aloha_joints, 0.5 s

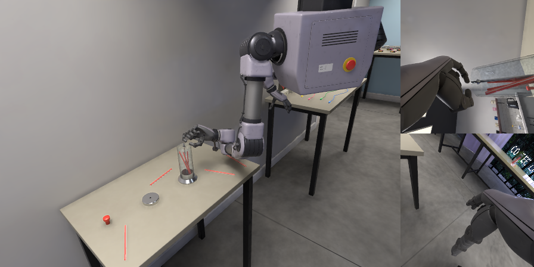R joints 55 -7 25 148 101 -49, 587 -185 134, 6 1 -100, -56 -82 -4, 96, tips 15 -12 123, 26 105 124, 5 106 125, -16 106 122, -40 102 103. L joints -16 8 81 -92 -102 47, 209 484 207, -67 75 -3, -65 -60 -46, 5, tips 15 -32 109, 22 -61 110, 5 -43 74, -11 -40 66, -27 -38 59. Torso joints 645. Base. Camera -819 598 763, 88 -15 -45, -21 -98 -8
[-0.287, 0.141, 1.412, -1.607, -1.786, 0.820, 0.05, 0.015, -0.032, 0.109, 0.022, -0.061, 0.110, 0.005, -0.043, 0.074, -0.011, -0.040, 0.066, -0.027, -0.038, 0.059, 0.952, -0.119, 0.441, 2.592, 1.767, -0.851, 1.00, 0.015, -0.012, 0.123, 0.026, 0.105, 0.124, 0.005, 0.106, 0.125, -0.016, 0.106, 0.122, -0.040, 0.102, 0.103, 0.645, 0.000, 0.000, 0.000]

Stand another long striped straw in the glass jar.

[-0.235, 0.212, 1.597, -1.420, -1.793, 0.653, 0.06, 0.015, -0.031, 0.109, 0.022, -0.061, 0.110, 0.005, -0.043, 0.074, -0.011, -0.040, 0.066, -0.027, -0.038, 0.059, 0.957, -0.119, 0.431, 2.593, 1.762, -0.848, 1.00, 0.015, -0.012, 0.123, 0.026, 0.105, 0.124, 0.005, 0.106, 0.125, -0.016, 0.106, 0.122, -0.040, 0.102, 0.103, 0.645, 0.000, 0.000, 0.000]
